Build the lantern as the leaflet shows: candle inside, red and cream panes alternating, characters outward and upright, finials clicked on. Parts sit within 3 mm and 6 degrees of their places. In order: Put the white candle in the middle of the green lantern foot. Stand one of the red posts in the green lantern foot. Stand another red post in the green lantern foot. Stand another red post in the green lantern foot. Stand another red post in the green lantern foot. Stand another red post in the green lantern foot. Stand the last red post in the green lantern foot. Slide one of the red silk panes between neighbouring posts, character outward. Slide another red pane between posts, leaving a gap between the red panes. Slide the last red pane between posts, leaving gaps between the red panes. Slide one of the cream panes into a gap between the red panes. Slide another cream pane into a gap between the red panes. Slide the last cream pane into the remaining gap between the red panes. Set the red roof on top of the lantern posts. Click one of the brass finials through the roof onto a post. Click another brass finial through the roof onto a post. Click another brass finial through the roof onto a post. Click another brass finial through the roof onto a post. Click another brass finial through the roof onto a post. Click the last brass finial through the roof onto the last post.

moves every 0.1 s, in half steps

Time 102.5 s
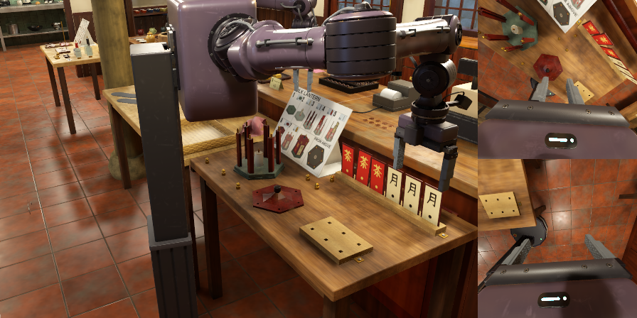C524 R593607464500600500547500411110e542527412 L553606634500600500590500457036e485526658

B506508527
B507511535
B508513543
B510515551
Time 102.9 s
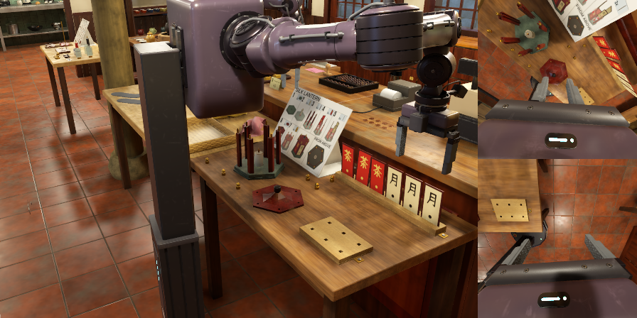C524 R602607485500600500557500418110e555526425 L542606649500600499595500468036e473526663

B511517557
B512519563
B513521568
B514522572
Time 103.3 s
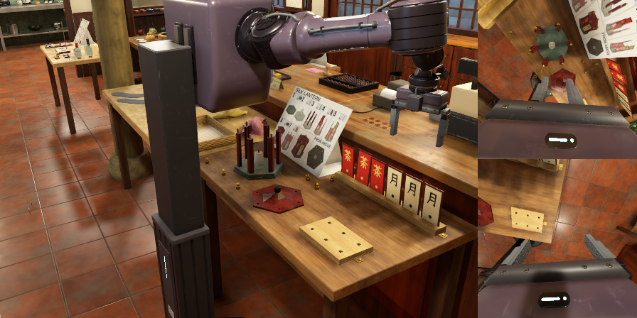C524 R610607521500600500572500431110e576527452 L518606670500600500599500488036e449526670

B515523576
B515524578
B515525579
B515524579
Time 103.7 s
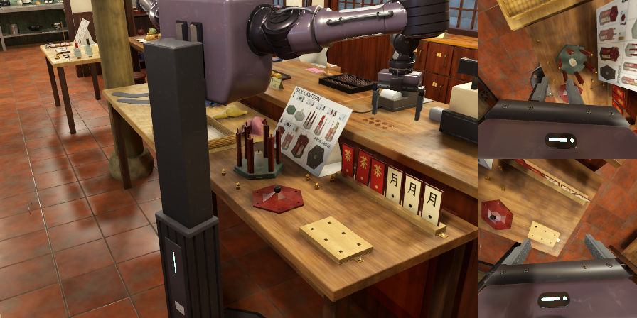C524 R611607562500600500585500448110e594527491 L490606687500600499600500510036e418526673

B514523577
B514523576
B514522572
B513521568
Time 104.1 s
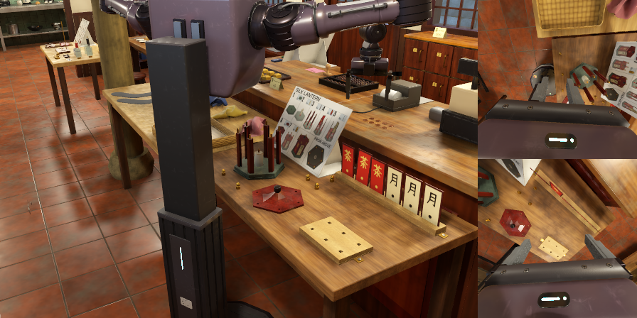C524 R600607609500600500596500472110e602527532 L450606699501600500594499535036e388526667

L500498497 B512519563
B511517558
B510515551
B509513543
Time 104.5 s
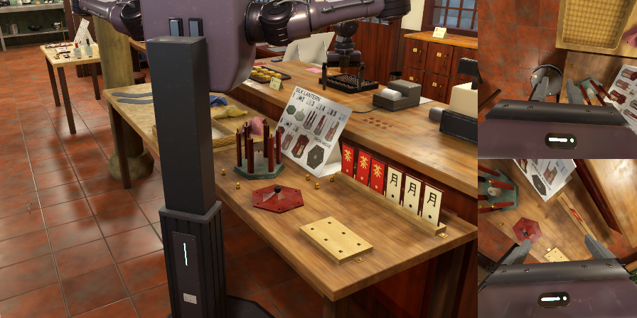C524 R586607639500600500599500489110e601527565 L423606701501600500586499551036e367526658

B507511535
B505508527
B504505518
B502502509
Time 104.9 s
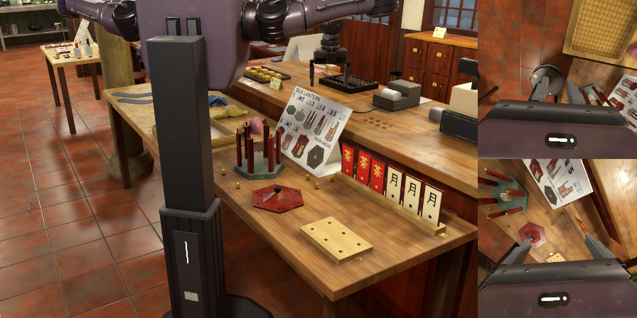C524 R579607651500600500600500496110e599527580 L411606701501600500582499557036e357526653

hold
hold
hold
hold
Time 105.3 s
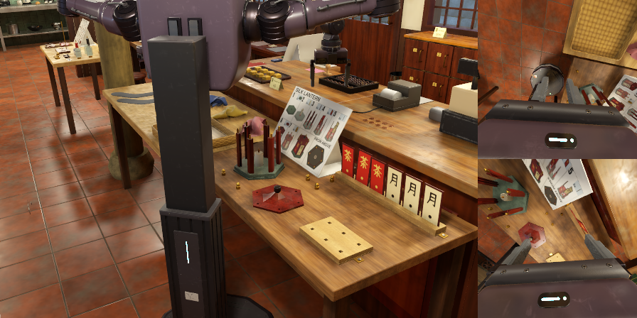C524 R580607650500600500600500496110e599527581 L412606700501600500582500557036e357526653

hold
R499502498500500500460
R507518496500494500460
R516540497500488500460
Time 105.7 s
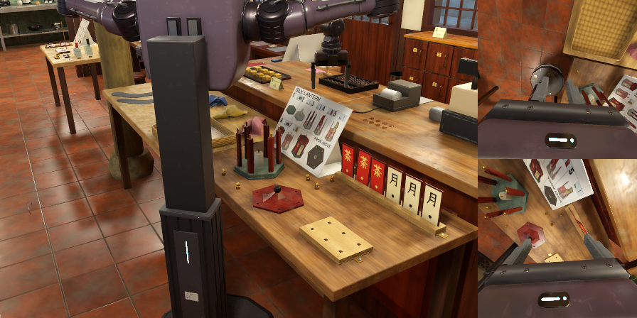C524 R580609651500600500600500498108e599527581 L412606701501600500582500557036e357526653

R524560495500484500460
R530572494500480500460
R533580495500478500460
R536586496502476499460
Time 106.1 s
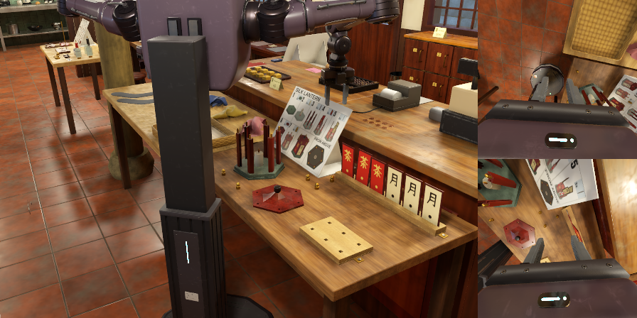C524 R588627650500600499599500515048e600531582 L412606701501600500582500557036e357526653

R534586497502476499471e502528517
R533584495500476500500e503540516
R535586494502476499500
R535586494502476499500
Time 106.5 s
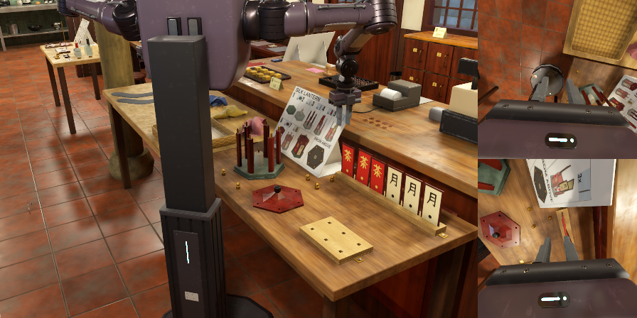C524 R596647649500600499594500533026e600538585 L412606701501600500582500557036e357526653

R532576498502478499500
R526564498502482499500
R519548497500486500500
R513534498500490500500e495522518
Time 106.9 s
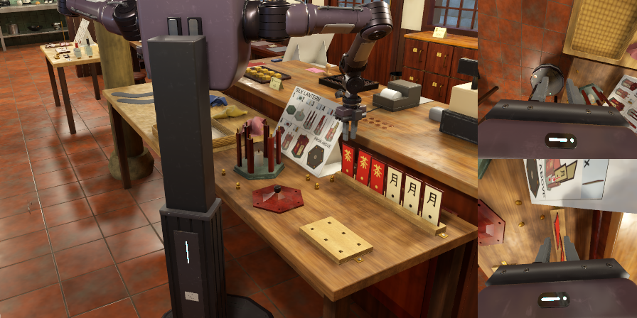C524 R601660649500600499589500545026e599543591 L412606701501600500582500557036e357526653

R505516497502494499500
hold
R499498498
hold
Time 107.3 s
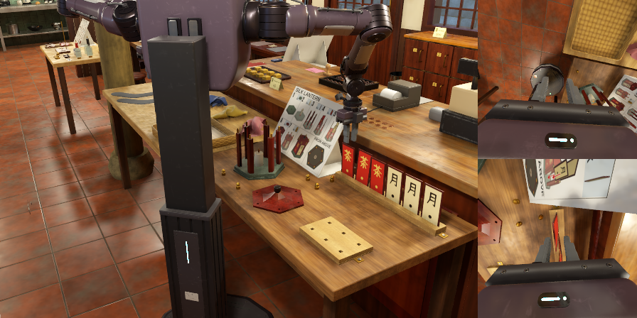C524 R602662649500600500588500547026e599545591 L412606700501600500582500557036e357526653

R499502498
R499516498
R500532496
R500536496
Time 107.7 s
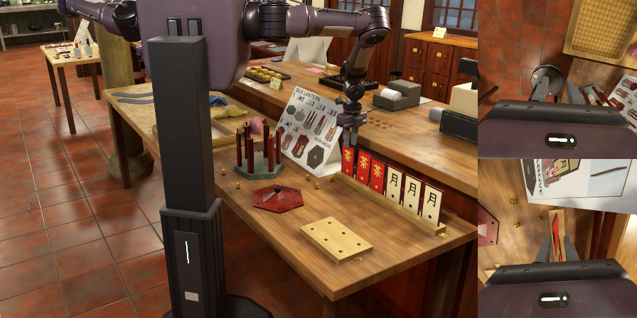C524 R602667649500600500588500547026e598547593 L412606701501600500582500557036e357526653

R499532498
R499518498
hold
R498498496500502500500
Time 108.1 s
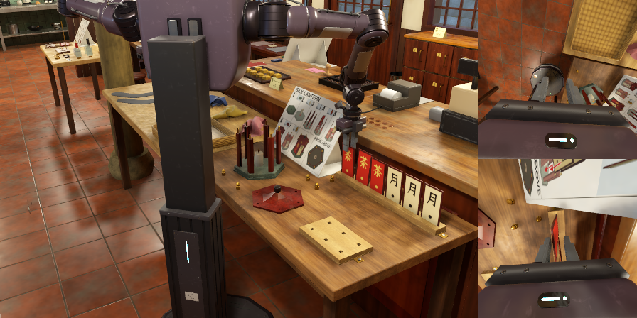C524 R602671649500600500588500547026e597549595 L412606701501600500582500557036e357526653

R498498496500502500474
R499498498
hold
hold
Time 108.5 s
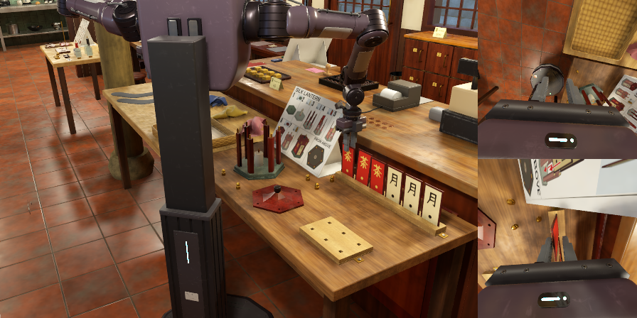C524 R602671649500600500589500546020e597549595 L412606701501600500582500557036e357526653

hold
hold
R499496498
R499482498
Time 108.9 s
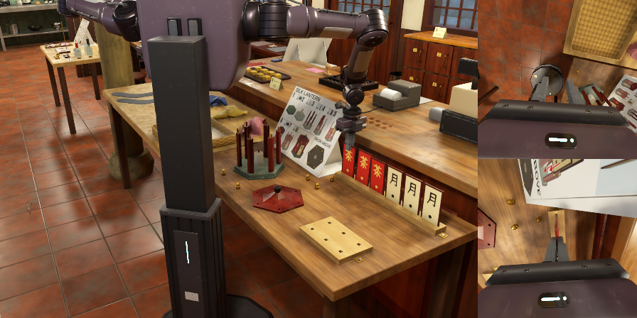C524 R602670649500600500589500546002e597549595 L412606701501600500582500557036e357526653

R499468498
R499464498
R498468496
R499482498
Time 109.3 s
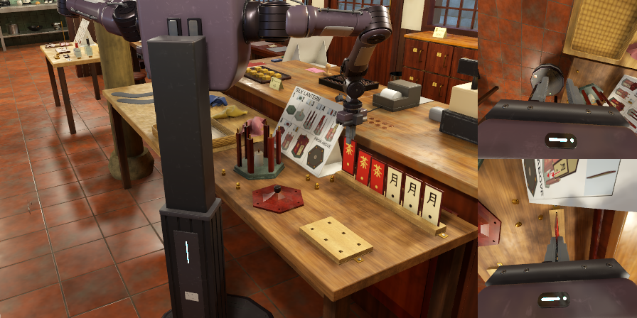C524 R602663649500600500589500546002e599546591 L412606700501600500582500557036e357526653

R499494498
hold
hold
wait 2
R501498497
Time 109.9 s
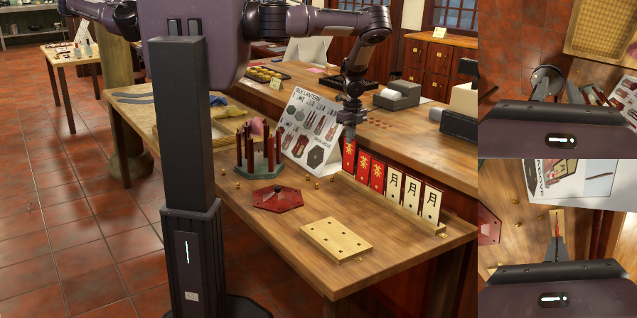C524 R602663649500600500589500546002e599546591 L412606701501600500582500557036e357526653

hold
R501500497
hold
hold
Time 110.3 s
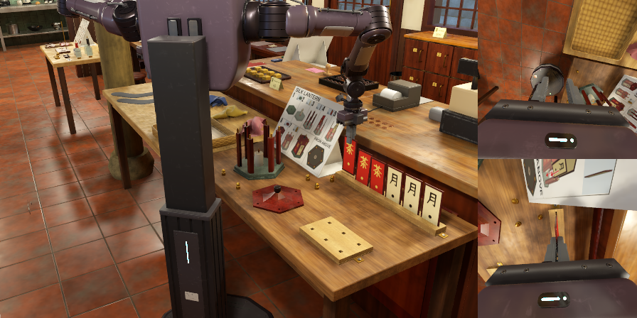C524 R602663649500600500589500546002e599546591 L412606701501600500582500557036e357526653

hold
R481482489500498500500
R461466479
R444452476
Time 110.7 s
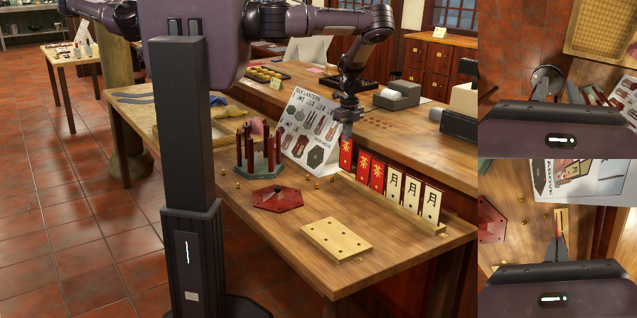C524 R597659646500600500588500547002e599544587 L412606701501600500582500557036e357526653

R429444477500498500500
R420440486
R415442495498498501500e501484502
R411442506498496501500e501484520
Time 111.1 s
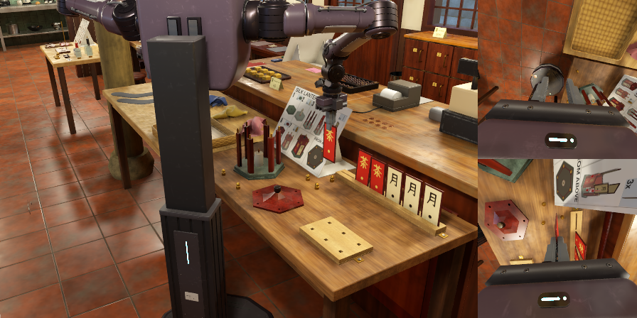C524 R579645644500600500587500549002e600541582 L412606700501600500582499557036e357526653

R412444512e499486534
R412444516500498500500e495488545
R412442521500498500500e492484553
R415444522498496501500e489480563
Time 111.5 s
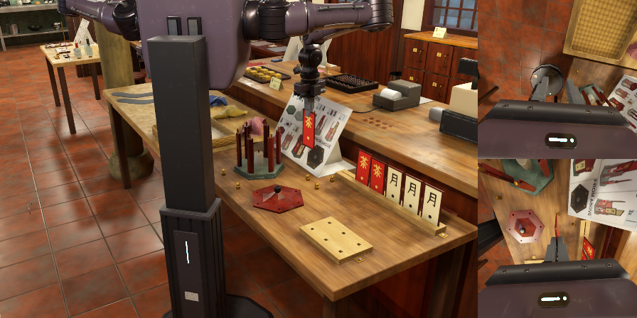C524 R559633648501600500586499550002e599538591 L412606701501600500582500557036e357526653

R415444526e482478573
R414446529501498502500e471460581
R413448532501496502500e460442586
R411458532e448442590
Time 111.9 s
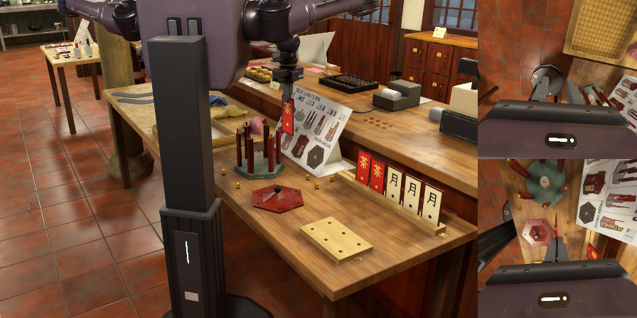C524 R543622655500600500585500552002e593529607 L412606701501600500582500557036e357526653

R408472534500498500500e441448589
R406486535500496500500e436470587
R404496536e432494584
R405500533499498503500e429504577
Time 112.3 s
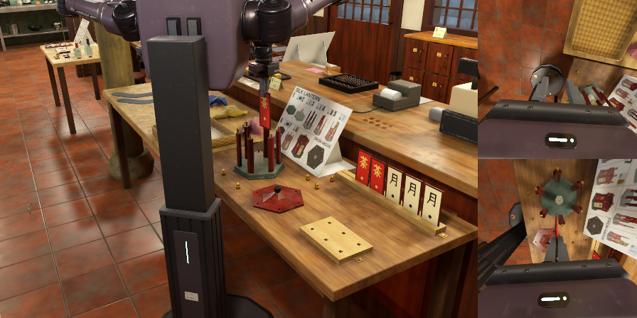C524 R521619663501600500584499554002e579522627 L412606701501600500582500557036e357526653

R405502529501496502500e429508568
R418504523e433508555
R434504515
R459512507501498502500
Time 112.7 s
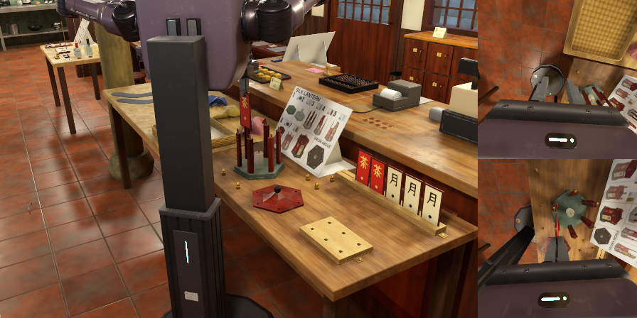C524 R501620669500600500583500556002e564523640 L411606701501600500582500557036e357526653

R483522502
R497516499
hold
hold
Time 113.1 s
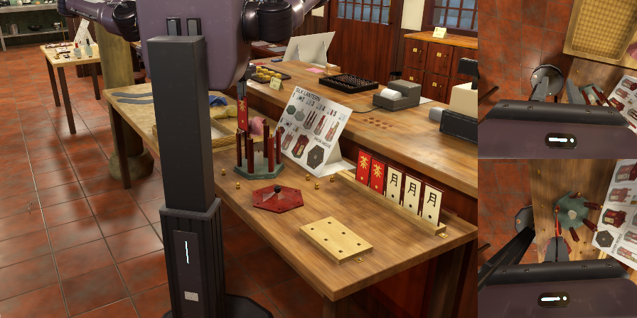C524 R500623670500600500583500556002e562525641 L412606701501600500582500557036e357526653

hold
R502502495
R504508494
R505518496
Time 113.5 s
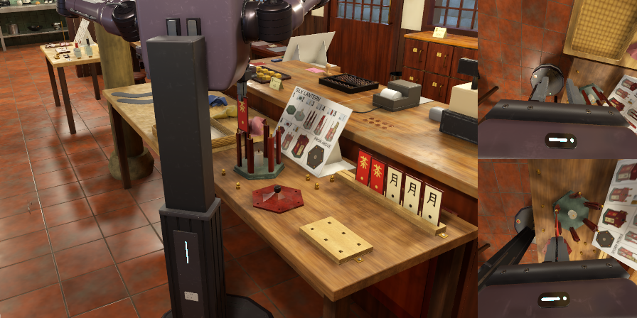C524 R500624669500600500583500556002e562526641 L411606701501600500582499557036e357526653

R503526496
R501524497
R501520497
R501524497
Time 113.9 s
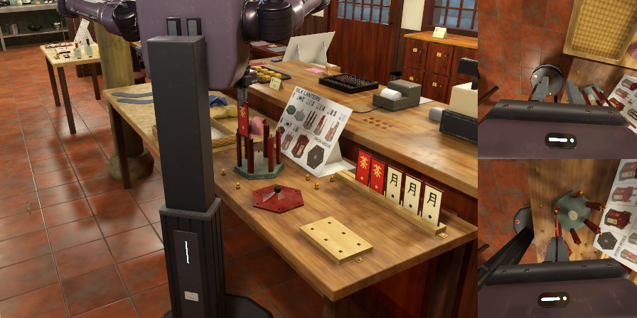C524 R500630669500600500583500556002e562529642 L412606701501600500582500557036e357526653

R500534496
R503550496e485526510
R503566496e481534511
R501578497e484544512
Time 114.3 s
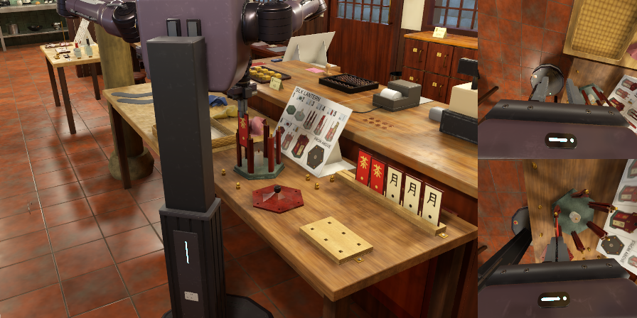C524 R500643669500600499583500556002e559535644 L412606701501600500582499557036e357527653

R501582497
R503582496
R502576495
R501558497
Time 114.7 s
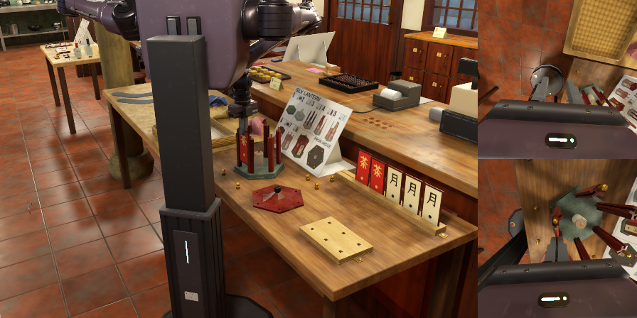C524 R500661669500600500583500556002e556546646 L412606701501600500582500557036e357526653

R501542497
R502528495
R501516497
hold
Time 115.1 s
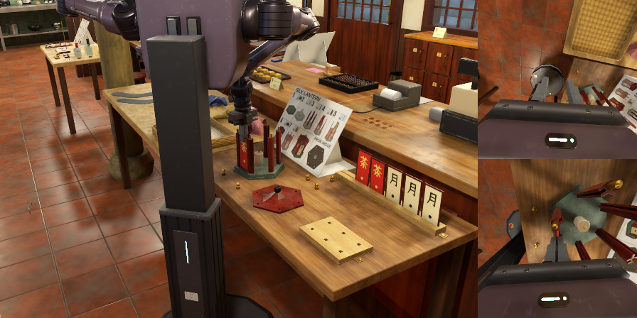C524 R500666669500600500583500556002e554551646 L412606701501600500582499557036e357526653

hold
hold
R501502497500500500524
hold
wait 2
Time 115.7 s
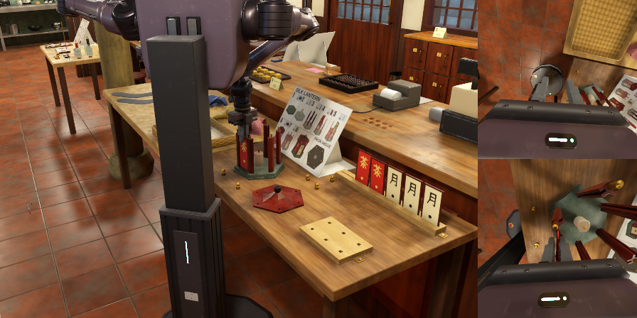C524 R500666669500600500583500556010e554552646 L412606701501600500582499557036e357526653

hold
hold
R503484496e499488503
R503462496e504470505
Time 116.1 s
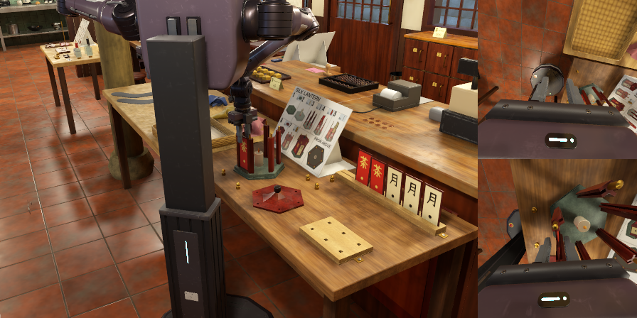C524 R500666669500600500583500556026e554550646 L412606701501600500582500557036e357526653

R507446496
R518438491
R538444486500502500500
R562462476
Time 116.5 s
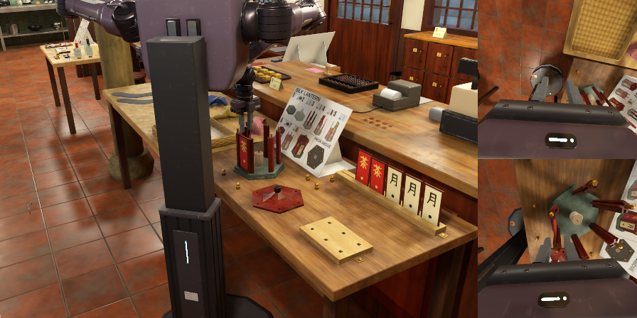C524 R505653668500600500583500556026e561542644 L411606701501600500582499557036e357527653

R581478469500502500500
R592492466500502500500e566478452
R597502466e571494441
R597504466500502500500e575510430
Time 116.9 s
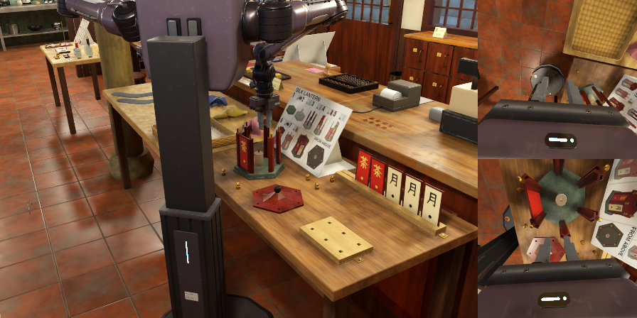C524 R524651661500600500584500555026e577538632 L412606701501600500582500557036e357526653

R598508463500504500500e570514421
R596508464e561516416
R596510464500502500500e552518415
R596512464e545516414
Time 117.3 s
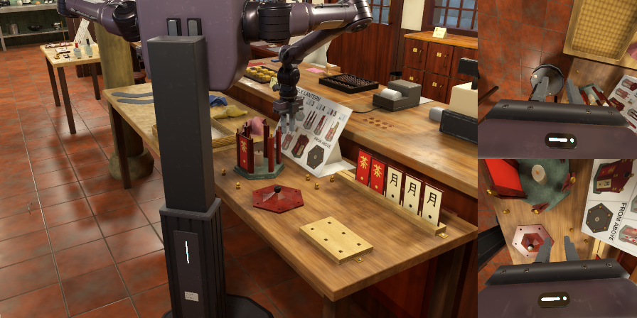C524 R546653654500600500585500553026e591541612 L412606701501600500582500557036e357526653

R597512466500504500500e535506421
R596514464e526506425
R595512467e521508425
R595512467499502498500e515506435
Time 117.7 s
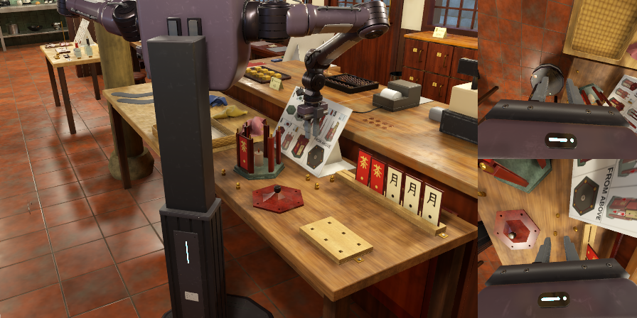C524 R565655647500600500586500551026e598543594 L412606701501600500582500557036e357526653

R596512464499504498500e509500446
R596512464500504500500
R595512467
R594512465500502500500
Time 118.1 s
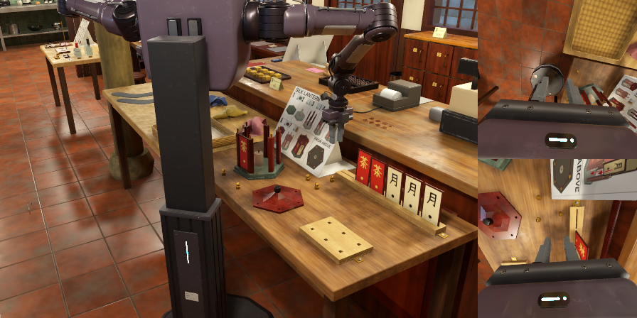C524 R589659639500600500587501550026e600543581 L412606701501600500582500557036e357526653

R589510468
R582510471502504499500
R566508476
R548504481
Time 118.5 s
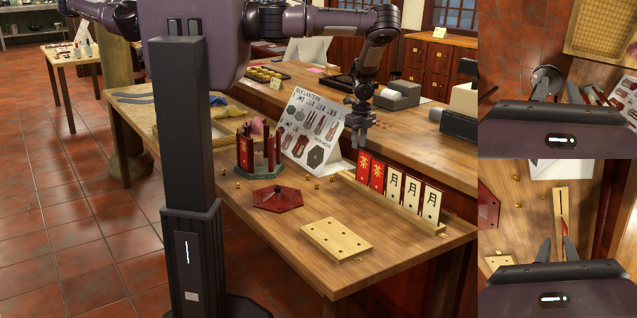C524 R607661632499600500588500548026e600543576 L412606700501600500582500557036e357526653

R530502488499500498500
R513500494
hold
hold
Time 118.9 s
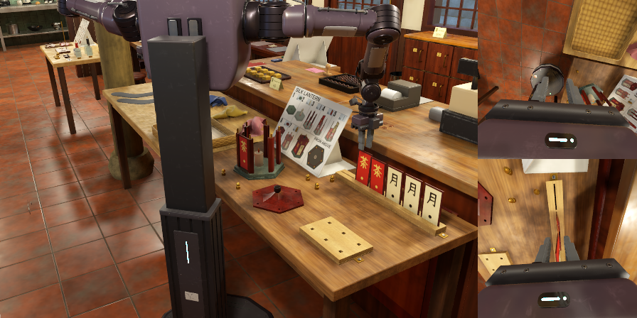C524 R612662631500600500588500548026e600544575 L412606701501600500582500557036e357526653

hold
hold
R496518497500502500500
R496536497
R497540499500502500500
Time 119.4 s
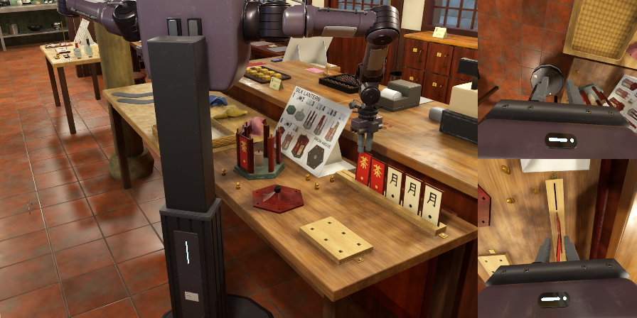C524 R611666631500600499588500547026e600545578 L412606700501600500582500557036e357526653

R498532501
R497518499
hold
hold
